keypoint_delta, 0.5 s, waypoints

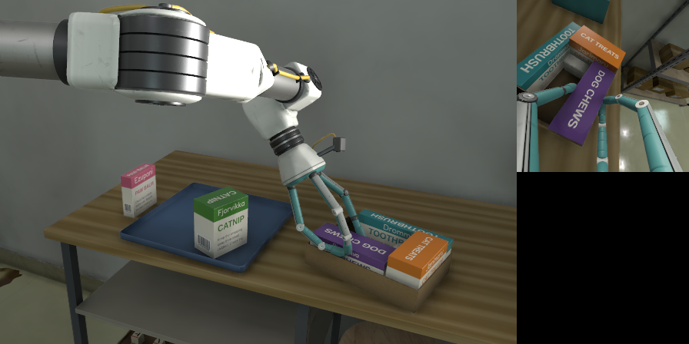R 170 445 739, 50 77 -39, -62 0 -78, 37, tips 0 -64 199, 5 2 198, -5 2 198. Base. Camera 510, 1 38 93, 100 -4 0

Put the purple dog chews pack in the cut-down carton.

R500499500507500510493501493t500501500i508504500m492504500 B500499500
